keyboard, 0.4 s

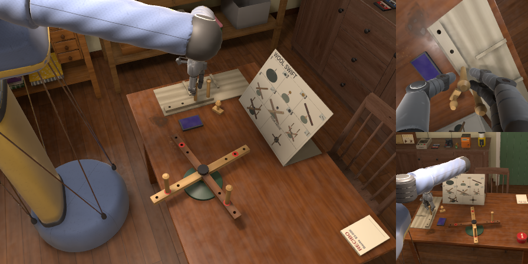R -2 1051 1148, 0 100 -1, 25 1 97, 28, tips 0 -25 177, 15 25 178, -15 25 178. Base. Camera 1917, 1 77 64, 100 -1 0

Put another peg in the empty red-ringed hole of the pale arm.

> f8 x7 thumb 0 1 -1 index 0 -1 0 middle 0 -1 0
